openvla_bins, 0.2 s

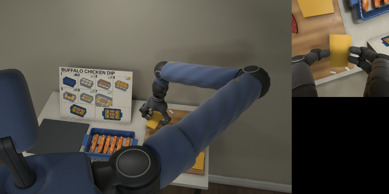R 46 124 1635, -8 66 74, -86 -42 28, 49, tips 0 -39 161, 15 33 161, -15 33 161. Camera 1332, -2 -72 -70

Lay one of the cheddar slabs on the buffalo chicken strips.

91 138 120 129 119 122 57 128 128 128 128 128 128 128 128 128
